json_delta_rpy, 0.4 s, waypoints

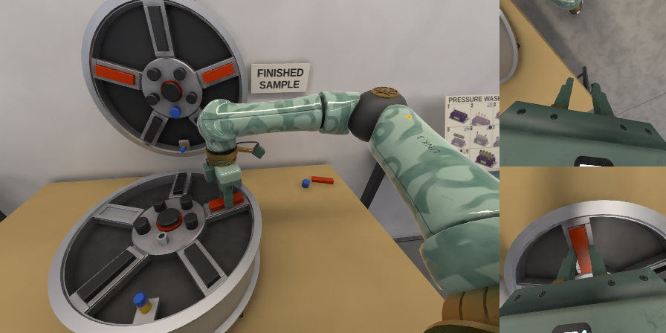R 531 -186 179, 0 0 -100, -99 12 0, 25. L 385 423 269, -1 0 -100, -28 96 0, 35. Base. Head -32 34. Camera 187 -46 527, 71 -44 -56, -52 -85 0

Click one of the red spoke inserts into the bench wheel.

{"right": {"position": {"x": -0.5, "y": -0.3, "z": -9.9}, "grip": 0.00}, "left": {"position": {"x": 0.1, "y": 0.0, "z": 0.0}}}
